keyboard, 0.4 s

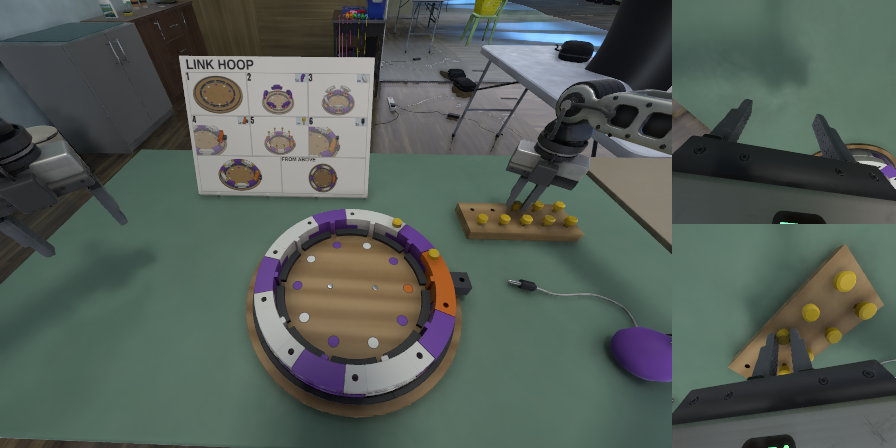R 394 368 406, 0 100 -1, 82 0 -58, 18. L -381 287 252, 0 100 0, 74 0 67, 83. Base. Head 2 47. Camera 417, 0 73 68, 100 0 0

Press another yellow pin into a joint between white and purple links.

R> a1 r16 x17
